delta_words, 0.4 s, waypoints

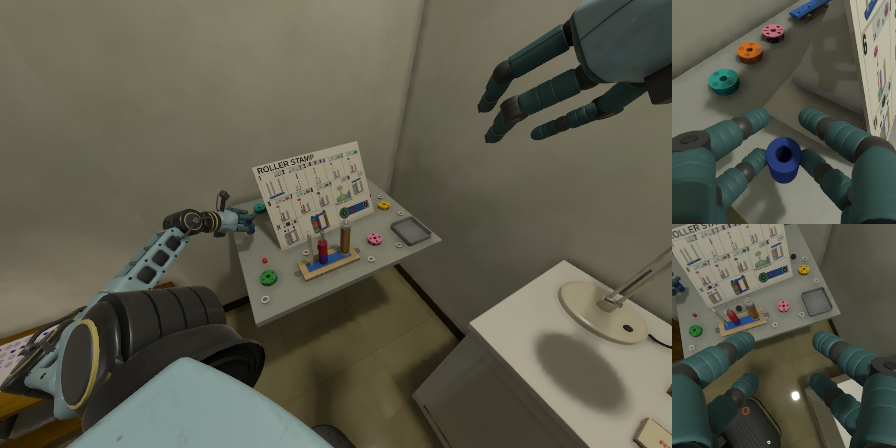R 201 74 264, -11 76 65, 99 0 16, 42, tips 19 -29 131, 19 29 131, -19 29 131, -19 -28 131. L -302 494 586, 35 56 75, 90 0 -43, 21, tips 19 18 131, 19 -19 131, -19 -20 132, -19 20 131. Base. Head 40 41. Camera 606, 0 66 75, 100 0 0

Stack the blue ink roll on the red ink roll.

R right 0 close 1i500500500m500499499r500500500 L right 58 up 75 near 31 cw 16 open 1t500500500i500500501m500505498r500495499 B500500500
